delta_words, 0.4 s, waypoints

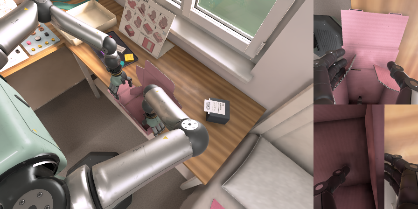R 5 894 364, 6 100 -1, 65 -5 -76, 69, tips 0 -43 144, 23 43 147, 0 44 147, -23 43 147. L -175 860 574, 8 99 -6, 74 -1 68, 87, tips 0 56 145, 23 -51 147, 0 -48 147, -23 -53 147. Base. Camera 1696, 3 87 49, 100 -3 0

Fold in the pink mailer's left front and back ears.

R right 1 down 15 near 1 tipnear 2 cw 1 tipright 2 open 13t500486501i500500500m500500500r500500500 L right 49 near 32 cw 4 close 7t500495500i500502500m500499500r500503500 B500500500
